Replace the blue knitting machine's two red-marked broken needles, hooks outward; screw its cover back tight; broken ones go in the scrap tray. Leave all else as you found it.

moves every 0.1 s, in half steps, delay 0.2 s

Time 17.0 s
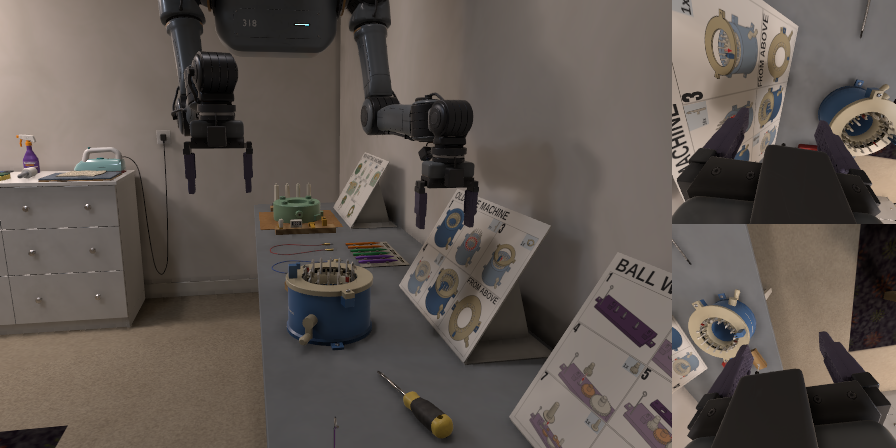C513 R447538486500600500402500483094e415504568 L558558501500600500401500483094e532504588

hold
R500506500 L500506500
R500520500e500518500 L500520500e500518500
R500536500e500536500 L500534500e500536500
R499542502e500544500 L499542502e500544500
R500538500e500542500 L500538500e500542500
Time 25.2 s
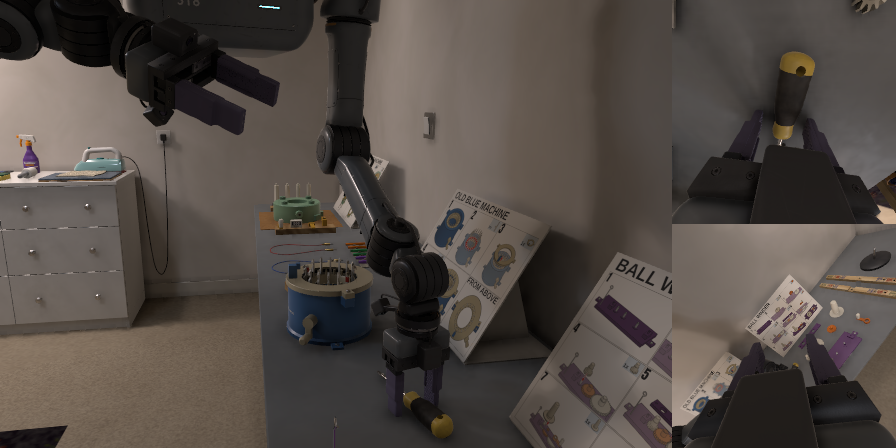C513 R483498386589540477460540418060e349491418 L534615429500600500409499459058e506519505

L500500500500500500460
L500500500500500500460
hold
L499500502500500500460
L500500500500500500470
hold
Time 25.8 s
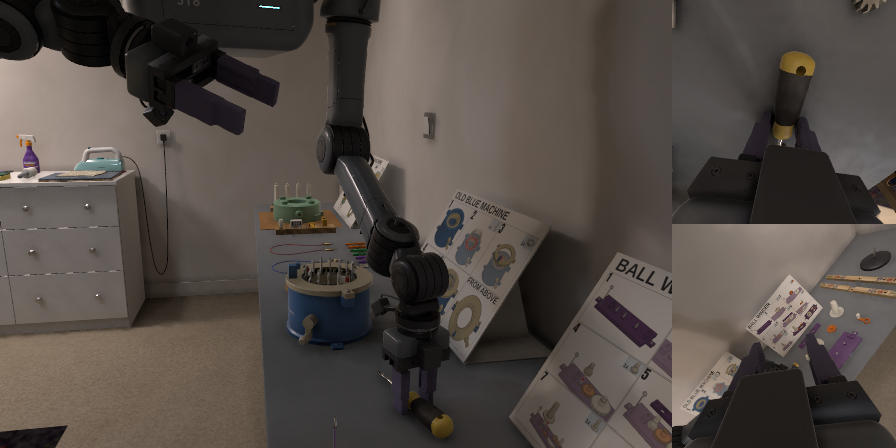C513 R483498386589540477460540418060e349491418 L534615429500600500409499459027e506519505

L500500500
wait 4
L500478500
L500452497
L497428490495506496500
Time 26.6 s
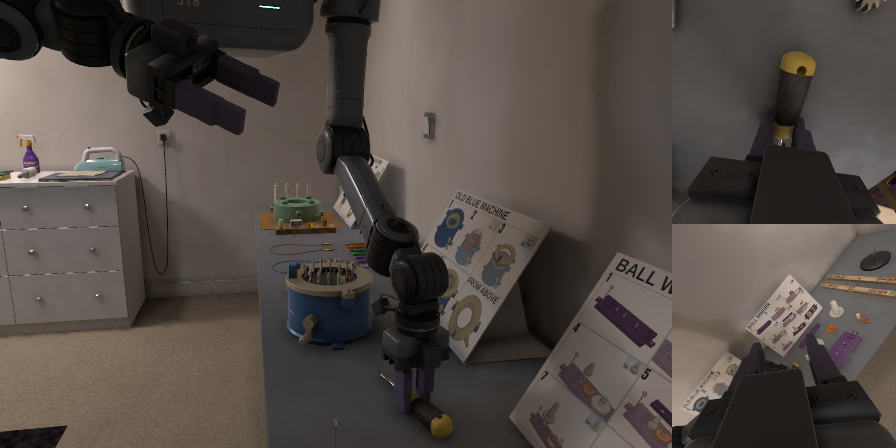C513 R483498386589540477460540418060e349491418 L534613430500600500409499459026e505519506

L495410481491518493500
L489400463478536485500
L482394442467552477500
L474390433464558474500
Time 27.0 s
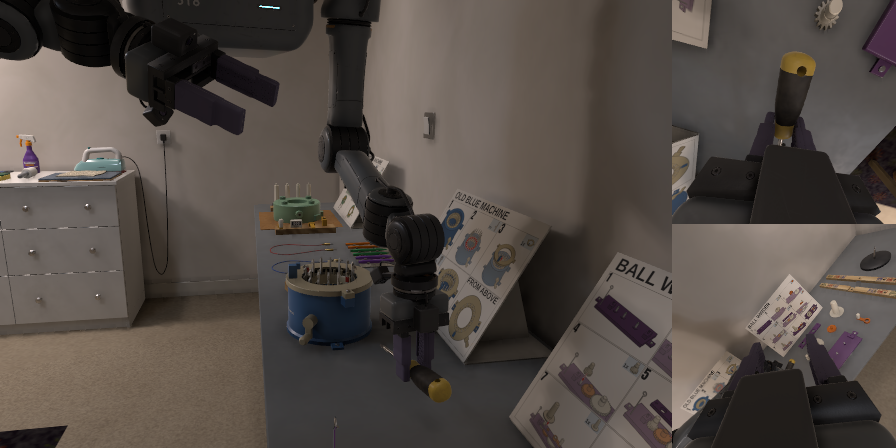C513 R483498386589540477460540418060e349491418 L532594425505599490404502472026e507519516

L472388429461562475500
L470388428459562475500
L469388432461562475500e535494517
L468386431461562475500
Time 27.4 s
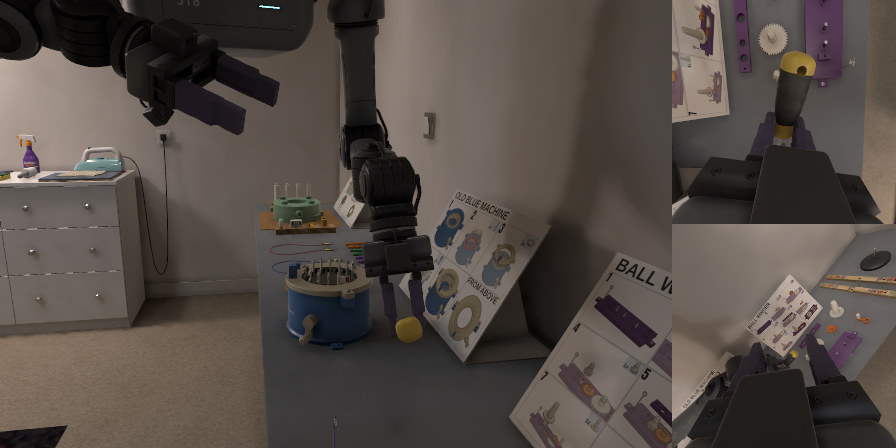C513 R483498386589540477460540418060e349491418 L526570410512590457403520515026e519518524

L465386431460562473500
L465388434460562473500
L464386436461562475500
L464386436461562475500
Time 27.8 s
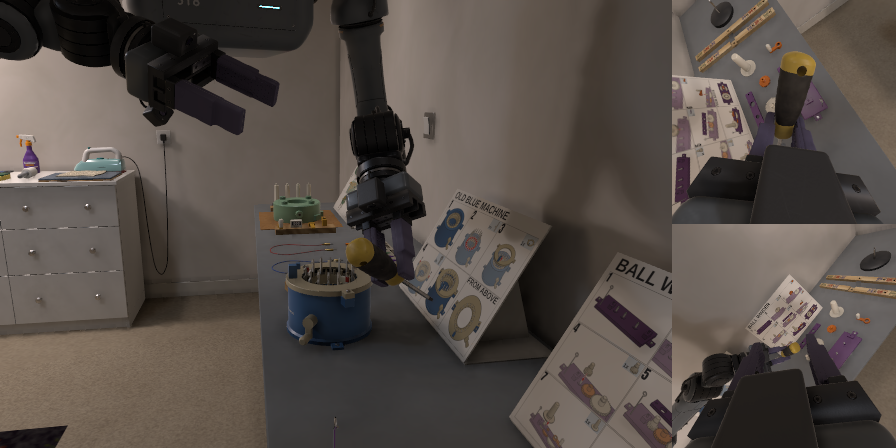C513 R483498386589540477460540418060e349491418 L518544395502571429426548547026e526517523

L466390440462560477500
L469402450466552481500
L472418458471544482500
L479440468478534485500
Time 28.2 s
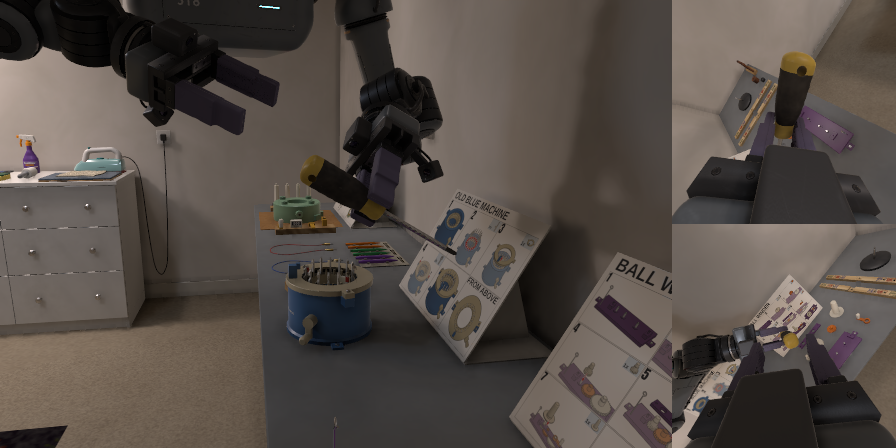C513 R483498386589540477460540418060e349491418 L511520382478551417460573555026e536515512

L487458477486522492500
L494478488494512495500
L498494496498504499500
hold
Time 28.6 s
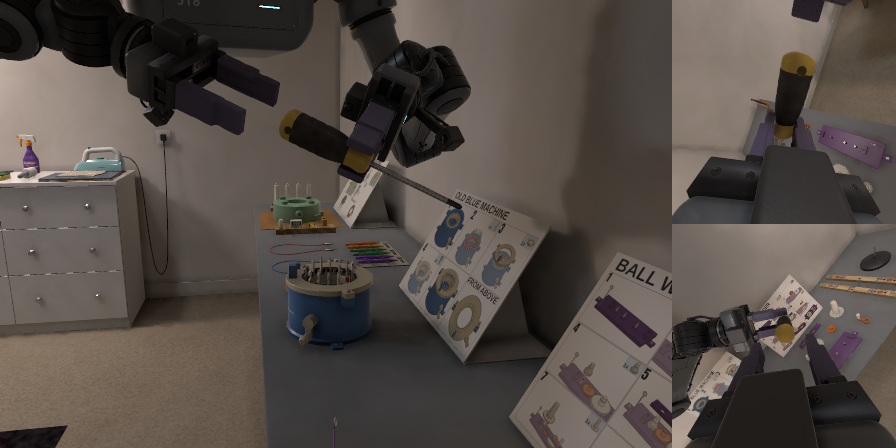C513 R483498386589540477460540418060e349491418 L507511377466543417477582552026e542513504

hold
hold
B499499503
B498498509
B497497516
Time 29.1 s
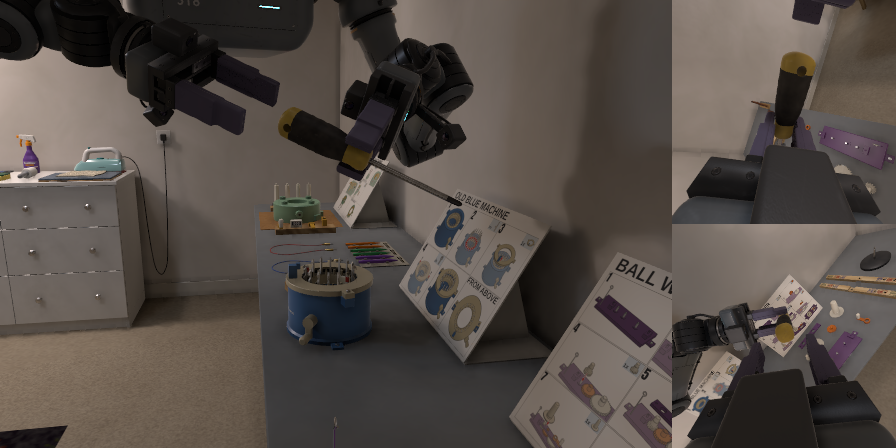C513 R483498386589540477461540417060e349491418 L507511377466543416476582552026e542513504

B496495522
B495494528
B494492534
B493491541
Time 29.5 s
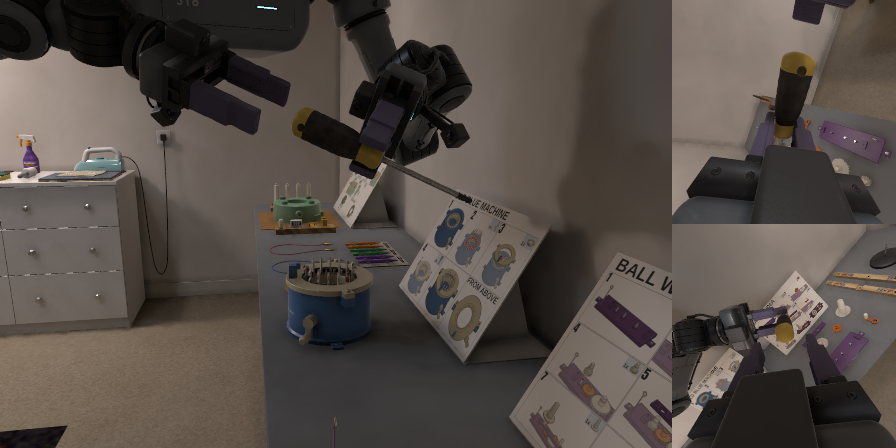C513 R487498390590540483466540415060e352491412 L512511382471543414473582550026e539513511

B492490546
B491489551
B491487556
B490486561
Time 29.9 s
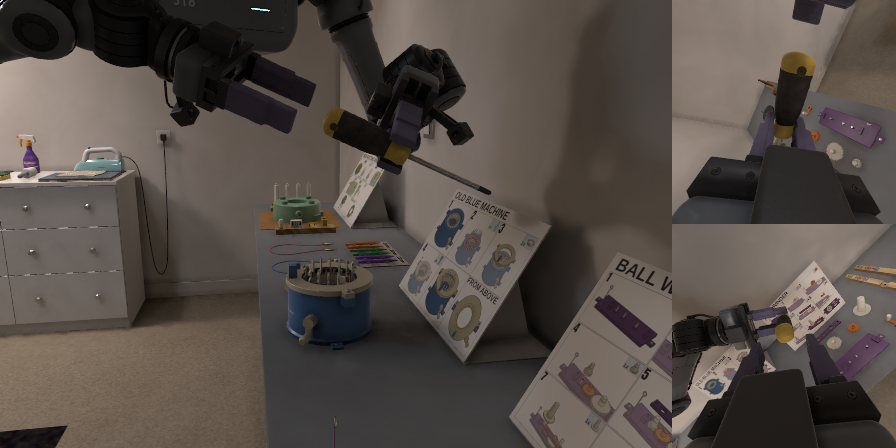C513 R496498397592540496478540411060e358491400 L522511393484543411466582546026e530513524

B489485565
B488485568
B488484571
B488483575
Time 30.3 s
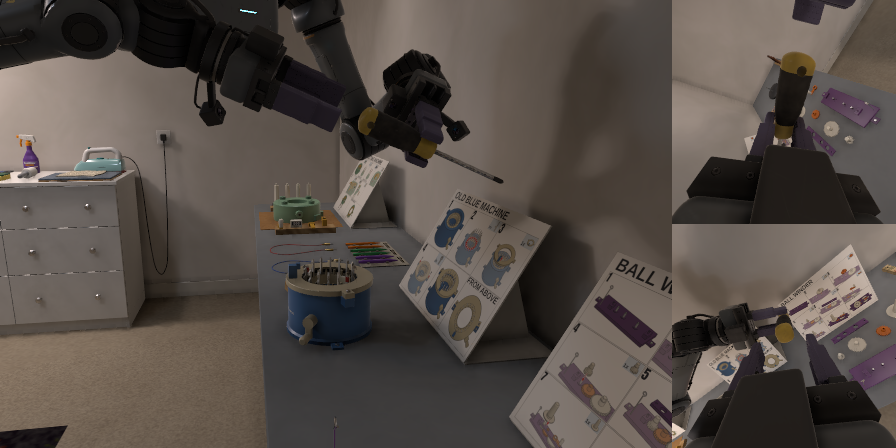C513 R506498409591540514496540409060e371491385 L532511411502543410458582538026e514513541

B487482578
B487482580
B487481581
B487481582
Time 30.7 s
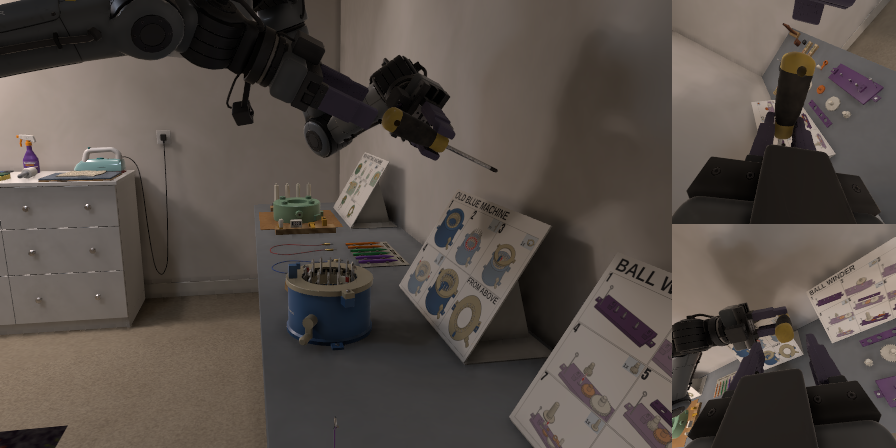C513 R515498427585540535518540410060e389491371 L540511434523543413450582527026e491513556

B486481582
B486481582
B487481581
B487482581
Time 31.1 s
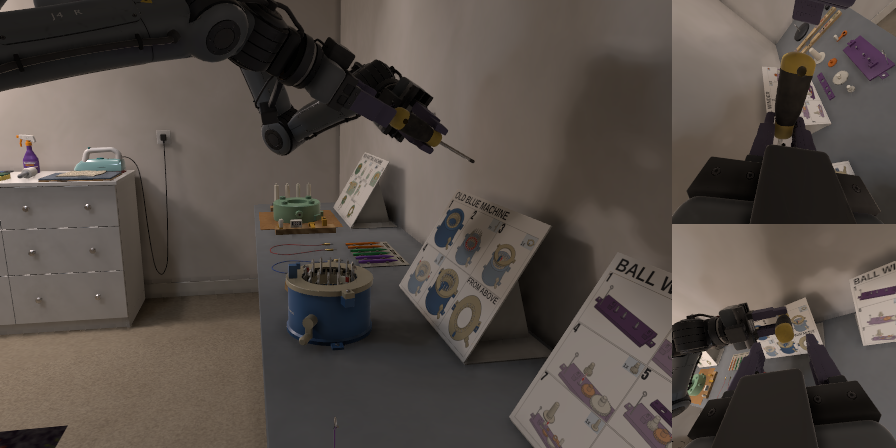C513 R519498447573540556541540418060e412491360 L541511460545543422445582514026e463513566

B487482579
B487482577
B488483575
B488484572
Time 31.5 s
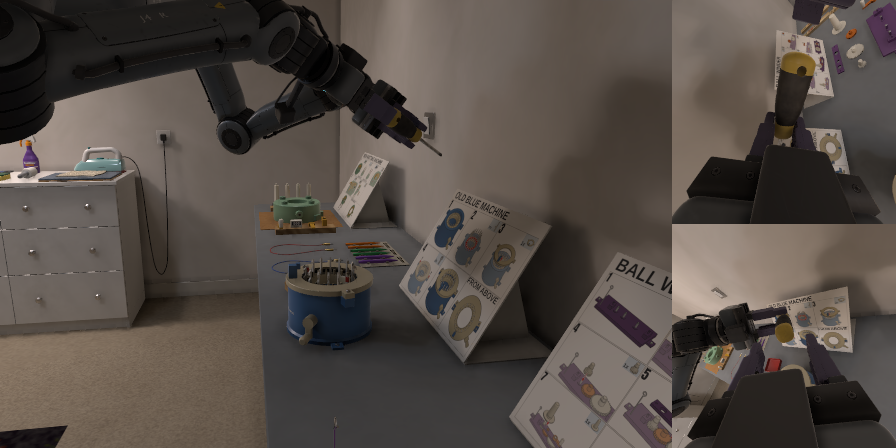C513 R519498466557540572559540430060e436491356 L537511485563543435443582499026e435513568

B489485568
B489485564
B490486560
B491488556
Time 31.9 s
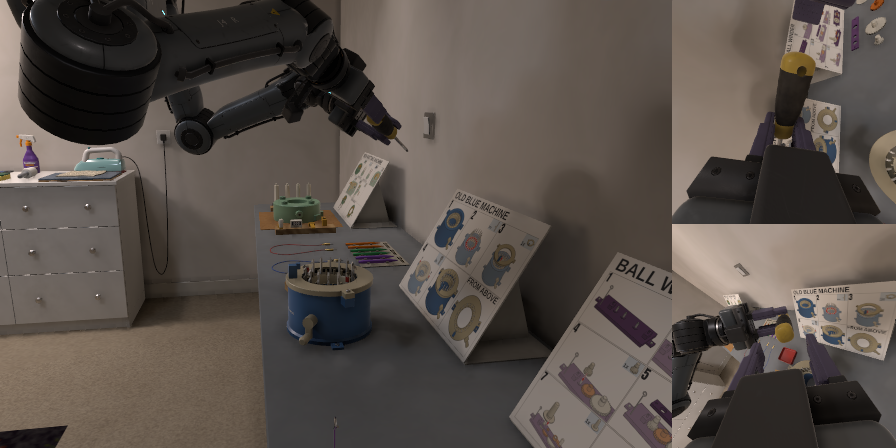C513 R514498483540540582573540445060e457491358 L528511505575543450444582487026e411513565

B491489551
B492490545
B493491539
B494492534
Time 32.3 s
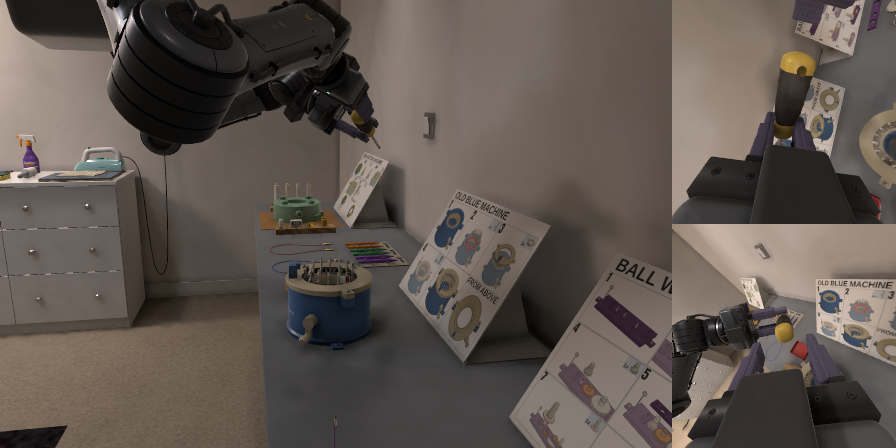C513 R509498495527540588581540457060e472491362 L519511519582543463447582478026e394513559

B495494528
B496496522
B498497515
B499498509
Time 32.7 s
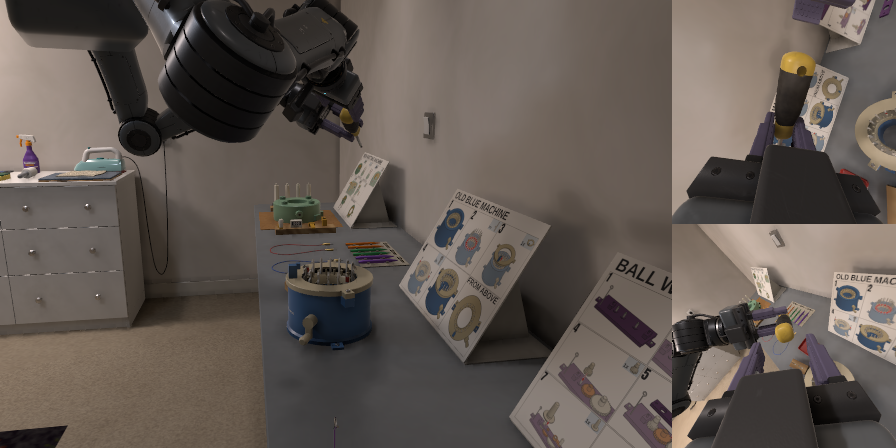C513 R505498501519540590584540465060e481491365 L512511526585543470449582474026e384513554

hold
hold
hold
R505510521
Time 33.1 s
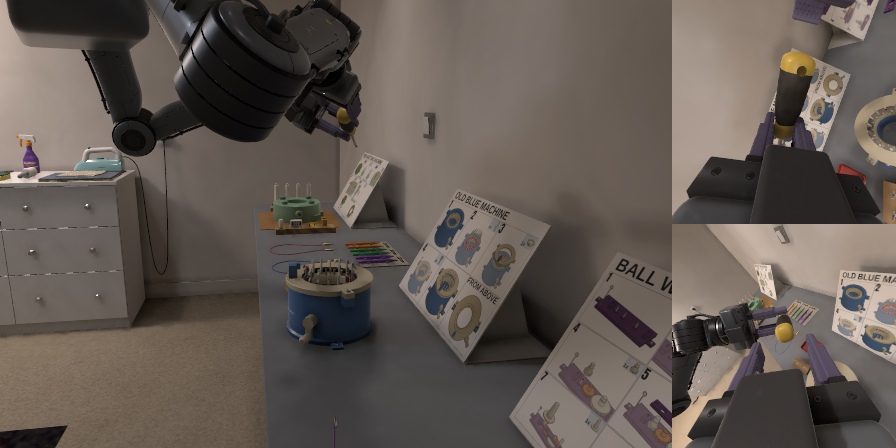C513 R504498502517540590585540466060e482491366 L511511527586543472450582473026e383513553

R510520542
R512522555
R512524555
R511524553
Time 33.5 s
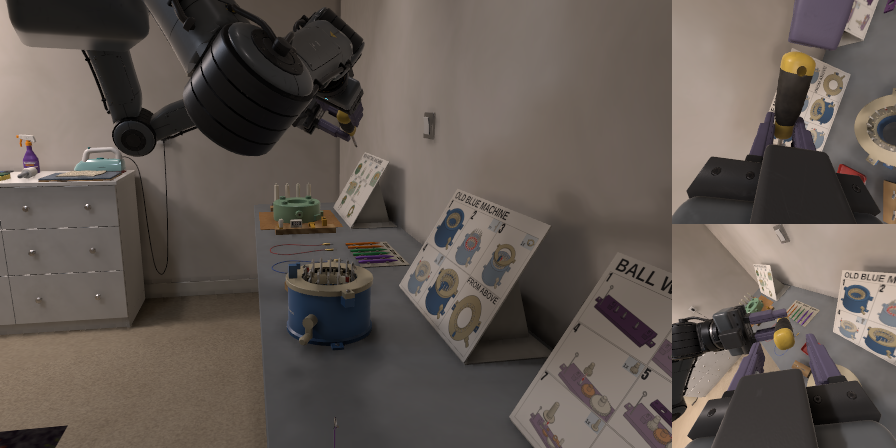C513 R506502510517540590585540466060e483496374 L512511527586543472450582473026e383513553

R508522551
R508518545
R506516535
R504510520
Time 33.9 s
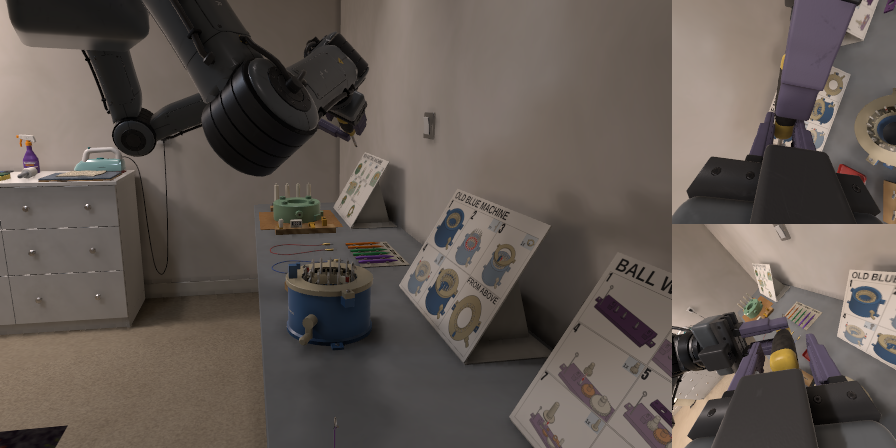C513 R508507521517540590585540466060e483502386 L512511527586543472450582473026e383513553

R500504506499500501500
hold
R501498499500500500460
R501500499500500500460
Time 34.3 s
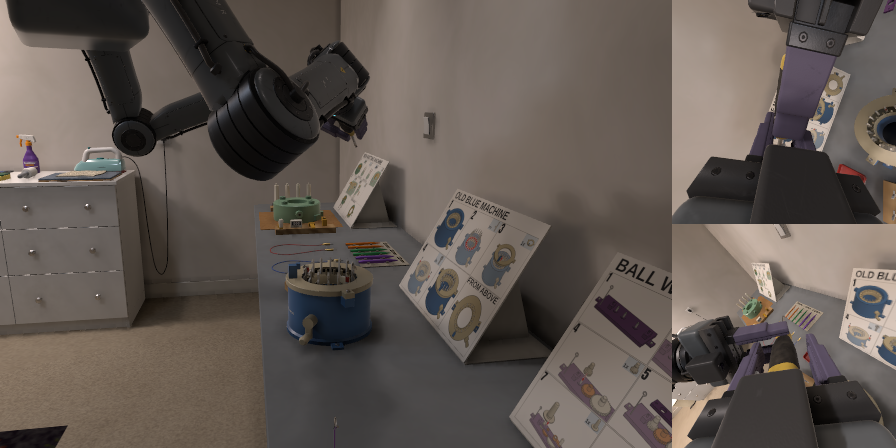C513 R509508523517540590585541466060e483503389 L512511527586543472450582473026e383513553

R500500500500500500460
hold
R500500500500500500460
R500500500500500500461
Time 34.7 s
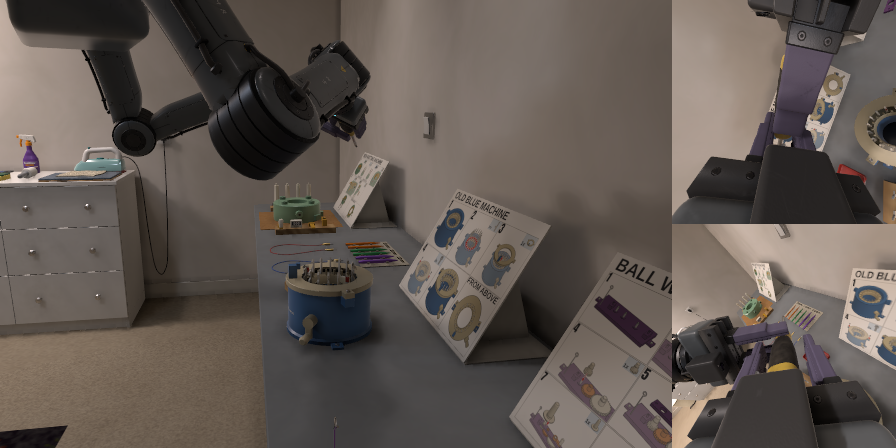C513 R509508523517540590585541466039e483503389 L512511527586543472450582473026e383513553

hold
hold
hold
hold
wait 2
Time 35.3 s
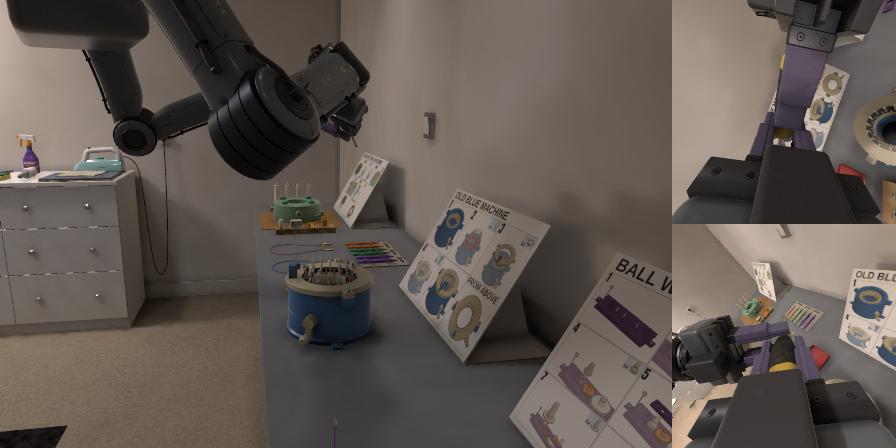C513 R509508523517540590585540466030e483503389 L512511527585544472449582473026e383513553

L500500500500500500529
hold
hold
hold
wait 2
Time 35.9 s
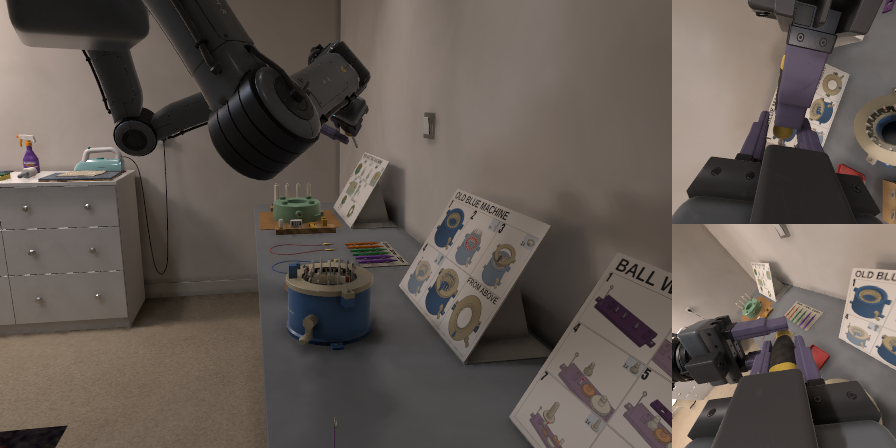C513 R509508523517540590585541466030e483503389 L512511527585544471449582473055e383513553

L487494505
L468484511
L441478517494498503480
L415478519485498513500
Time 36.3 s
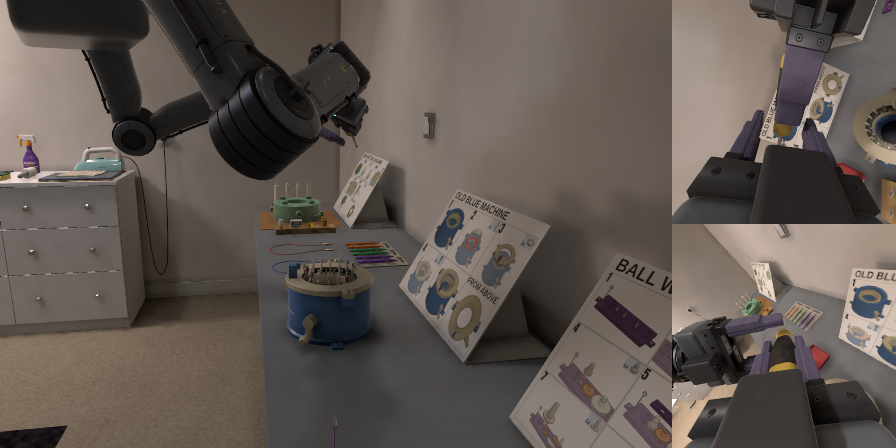C513 R509508523517540590585541466030e483503389 L508509528585543472449582473055e381512555

R490506508499498504500 L404500516470494530500
R477514522496494510500 L411538503451488550500
R458522537491488516500 L418570492444478565500e491472546
R439532552487482523500 L419592491448468575500e490452570
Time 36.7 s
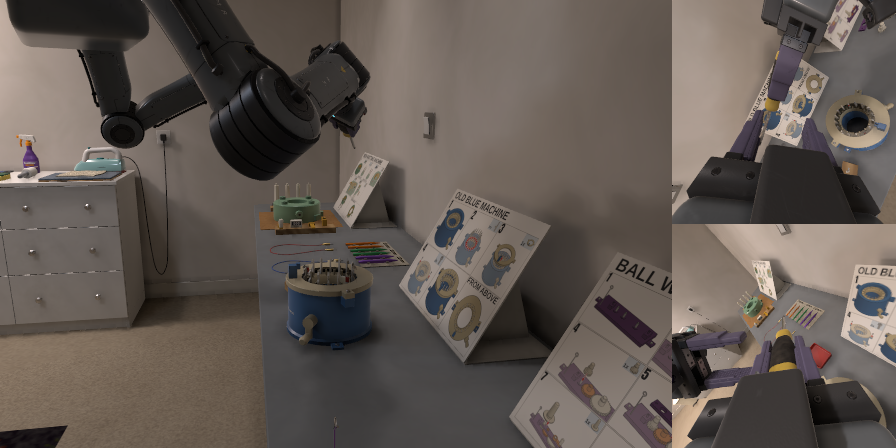C513 R506510525513542590584543467030e484503391 L489510530576554465436560453043e371507564

R421546560482480529500 L416606497455458578500e490434585
R407558561470476533500 L413614513467448578500e496436572
R403574547455478532500 L413618524479440576500e504448555
R415590522435482527500 L418612536490432570500e512458543
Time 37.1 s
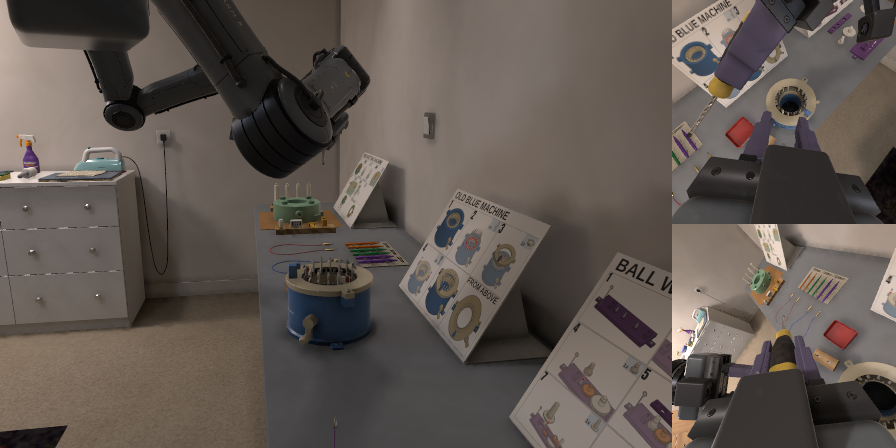C513 R489520538489556582578556472030e488504410 L470533530550578463440501420035e368496579

R447592493420490516500e556426638 L420606543499426564500e520462537
R505578459413506497500e579382624 L424600547507420558500e533470530
R558556436419518482500e573366604 L437588543512422549500e545478522
R583526435434524475500e559360584 L448574534516428539500e555482517
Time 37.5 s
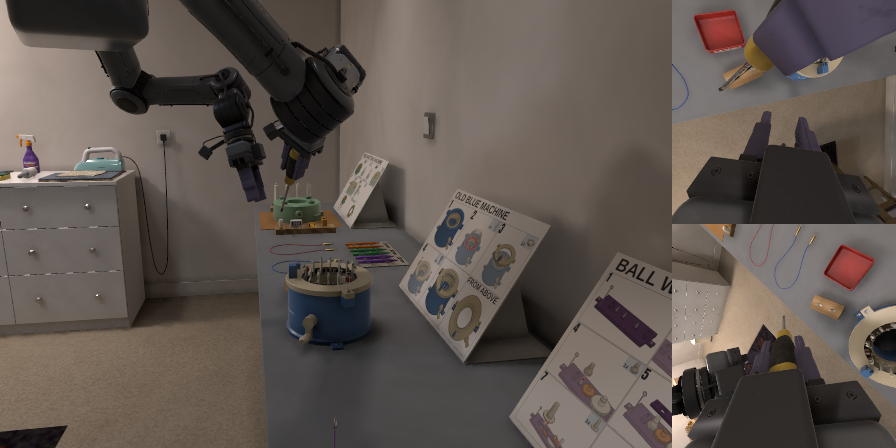C513 R478539538477589540573542447030e499489438 L452557540522596482498482402035e372487587

R581504447452524475500e541370565 L457556526516442530500e556486510
R566496460467520480500e522402547 L471538517512458522500e545492504
R541498475480512487500e507440531 L481524509508472512500e530498500
R518498489 L492510503503488506500e514500499
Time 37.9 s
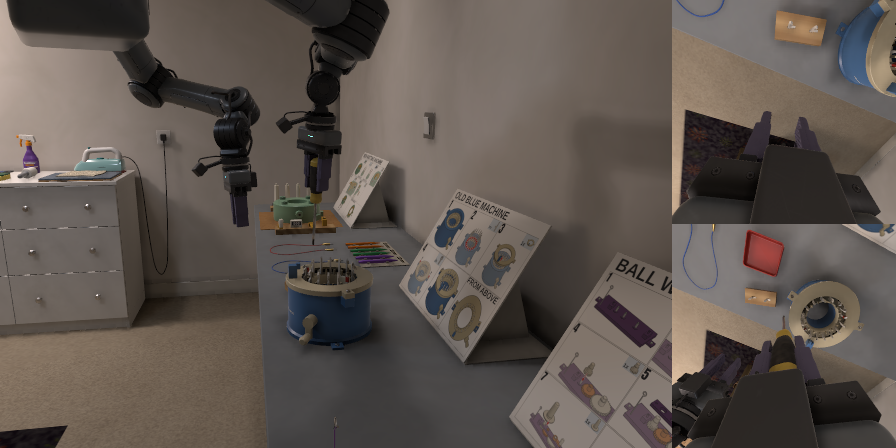C513 R494542526497600504566505425030e508462453 L443570546503600498544497410035e383484589

hold
hold
L500500500
R500502503500504500500
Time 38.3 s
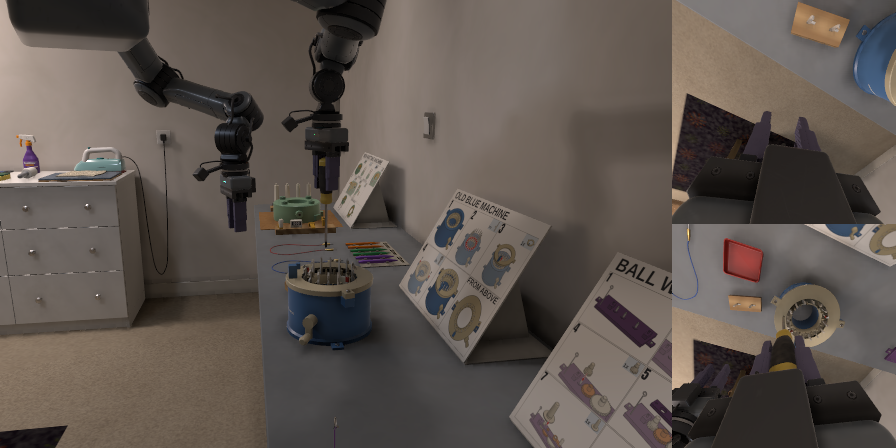C513 R497542524500600500565501424030e508459455 L442571546501600500549500413035e385484589

R503508511500510500500e494496513
R507516520500518500500e491490519
R510520528500524500500e486490528
R511520529500524500500e483490528
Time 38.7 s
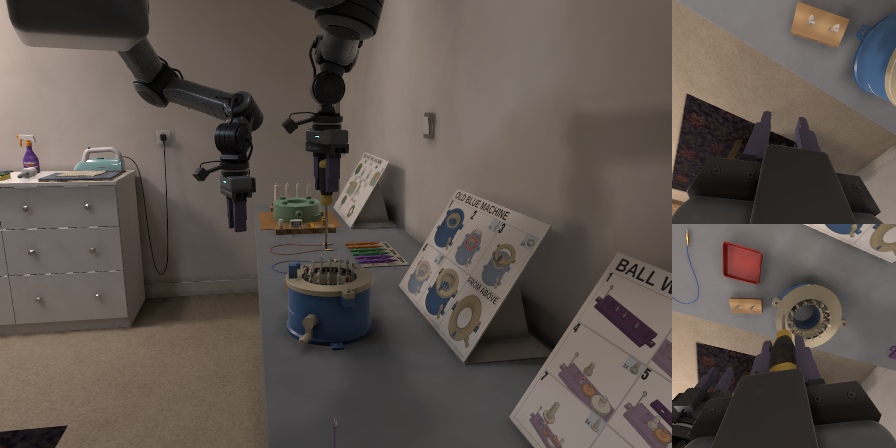C513 R497544527500600500558500419030e507458457 L442571546501600500548500413035e385484589

R511516526500522500500e483492525
R508516518500516500500e485498519
R502520507501508499500
R500522500
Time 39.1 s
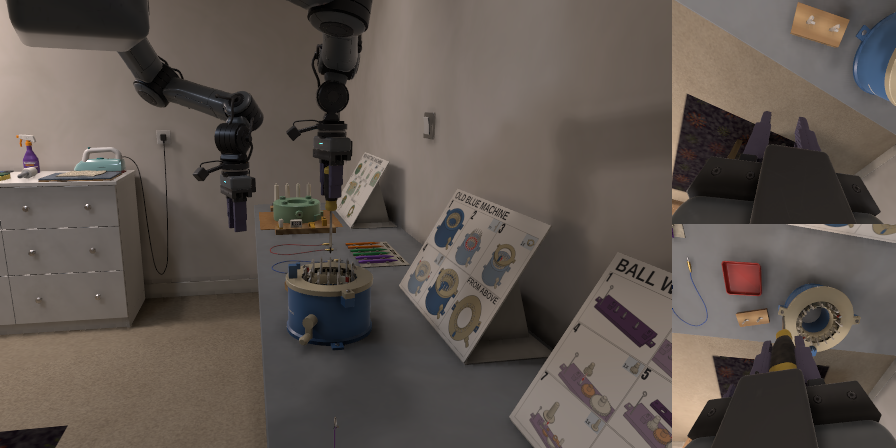C513 R500549532499600500544500410030e503457463 L442571546501600500548500413035e385484589

R500520500
R499512501
R499506501
hold
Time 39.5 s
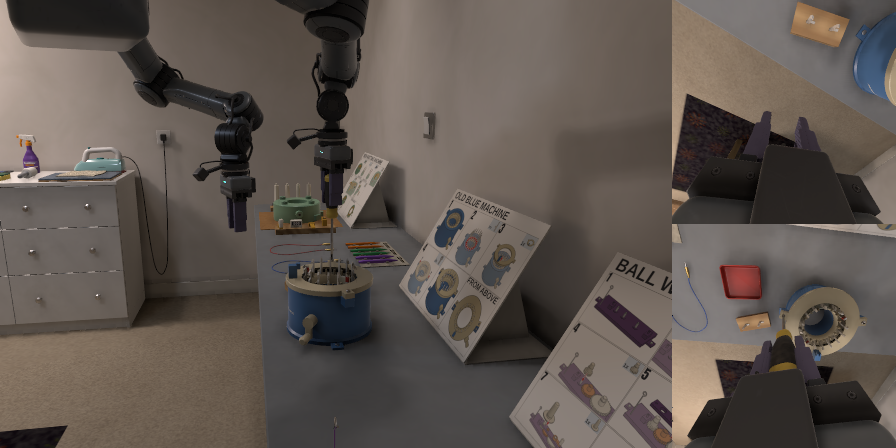C513 R500552532500600500543500410030e502459464 L442571546501600500548499413035e385484589

R499506499
hold
R500506500501482501500
R501508499501442501500
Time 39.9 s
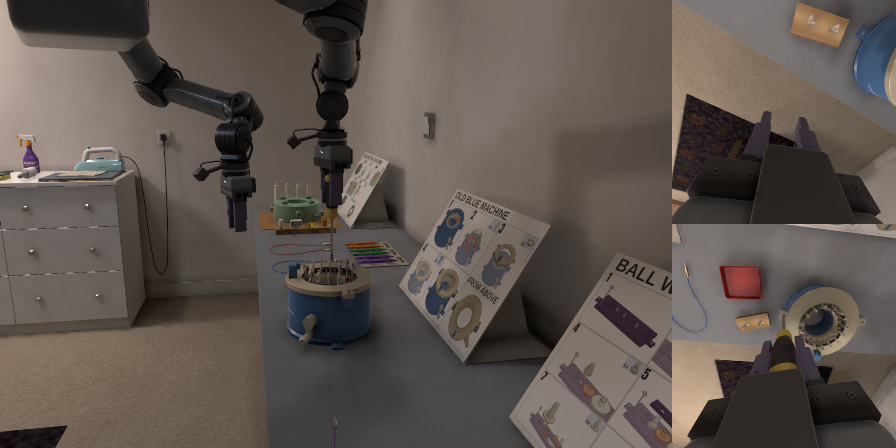C513 R500552532500600500543500410030e502459464 L442571546501600500548499413035e385484589

R499508501500410500500
R497508500501400499500
R499508499503400500500e505476507
R499508499503400500500e505472507
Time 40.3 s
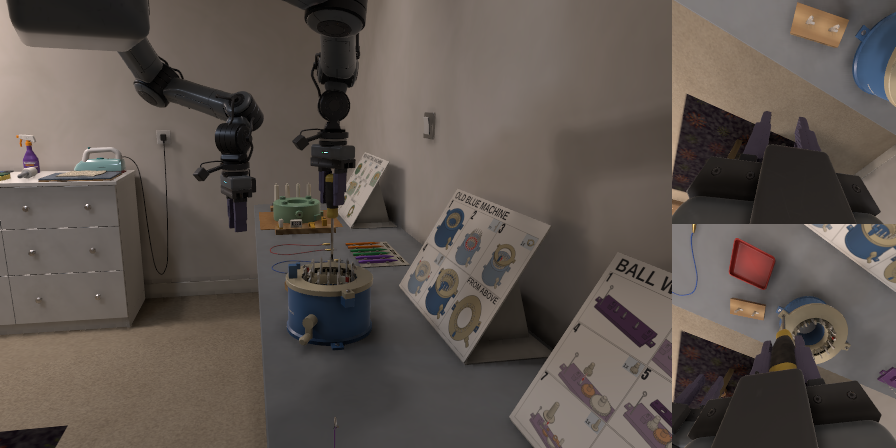C513 R500552532500600500586500449030e502455465 L442571546501600500548499413035e385484589

R497508500501400499500e499474510
R497508500501400499500e498476509
R497506500500398500500e495472509
R500506500501398501500
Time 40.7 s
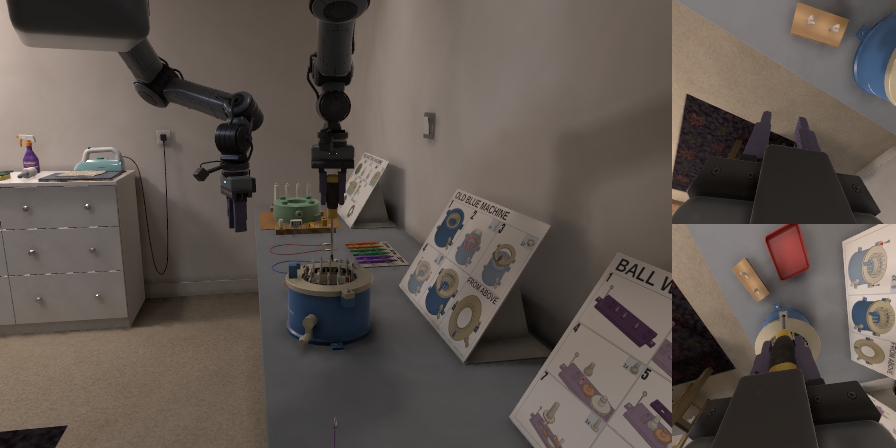C513 R500552532500600500597500522030e502449467 L442571546501600500548499413035e385484589

R496506499501400499500
R496506499501400499500
R497506497501418499500
R499506499500460500500
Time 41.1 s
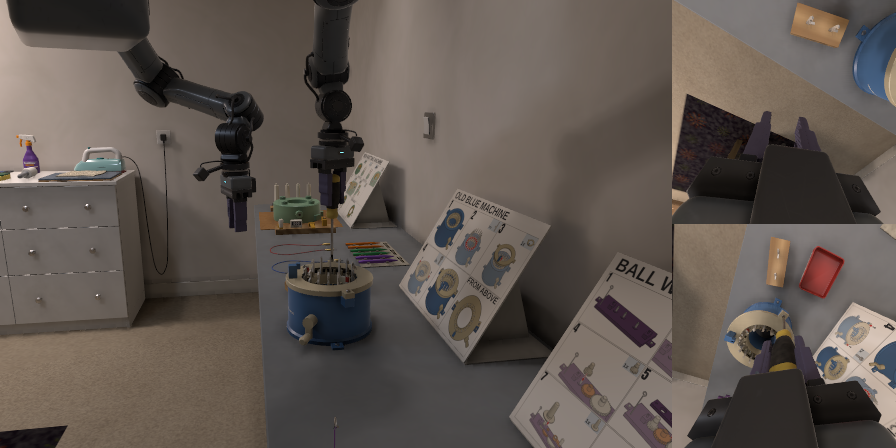C513 R500552533500600500554500584030e501443470 L442571546501600500548499413035e385484589

R499506499500490500500
hold
R499506499
R500506500500478500500e500508497
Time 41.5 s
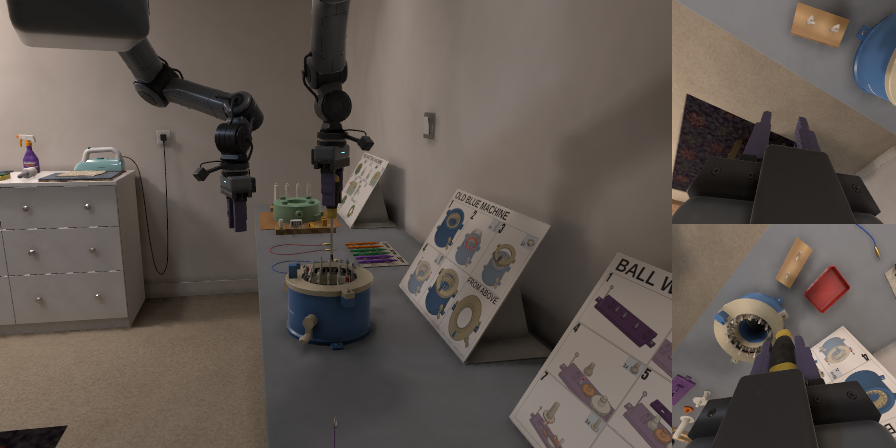C513 R500552532500600500538500592030e501441470 L442571546501600500548499413035e385484589

R500506500500436500500e500510497
R500508497503406500500e504504498
R500508497503394500500e504502498
R499508499501392499500e501508499
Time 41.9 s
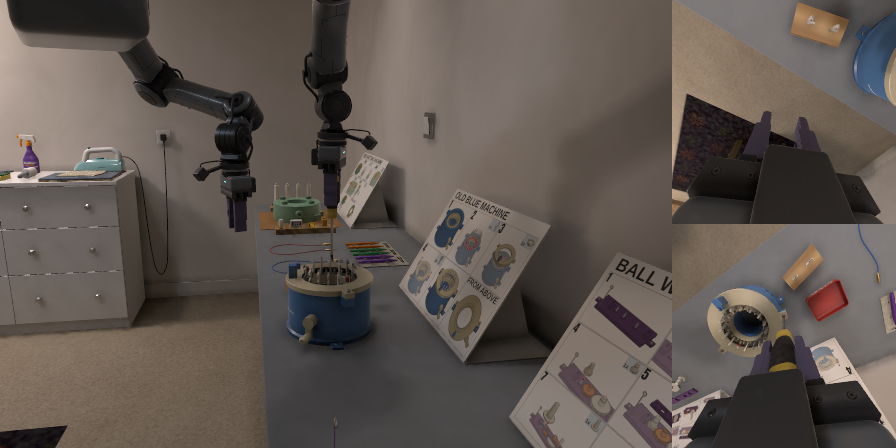C513 R500552532499600500497500600030e501442470 L442571546501600500548499413035e385484589

R499508499501392499500e500506500
R497508500501392499500e500508500
R497508500501392499500e499504501
R500508497503394500500e503500500
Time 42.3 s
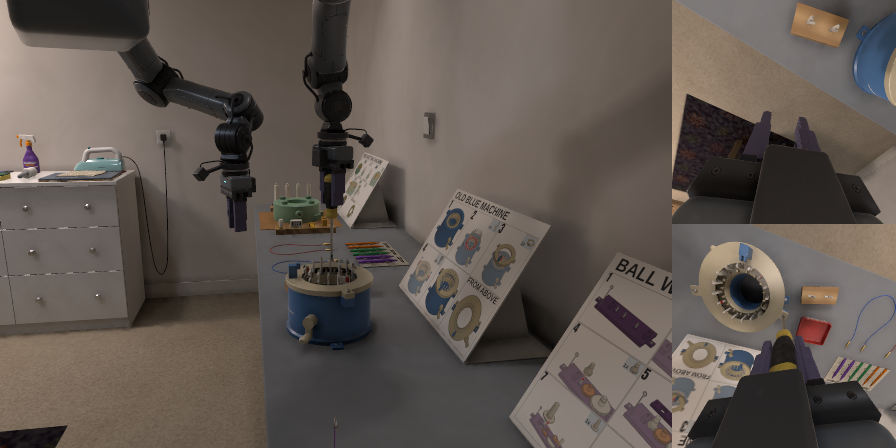C513 R500552532500600500424500565030e501442470 L442571546501600500548499413035e385484589

R500508500501394501500e501504496
R501508501501392501500e500508500
R497508500501392499500e500506497
R499508499503392500500e503504497
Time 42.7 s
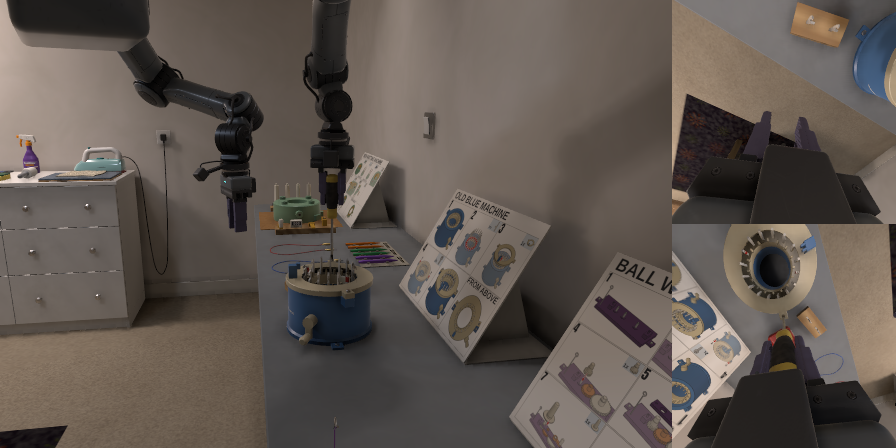C513 R500552533499600499401499489030e501442471 L442571546501600500548499413035e385484589

R499508499503392500500e504506498
R499508499503394500500e504506498
R499508499503394500500e503502500
R500504500501420501500e500498500
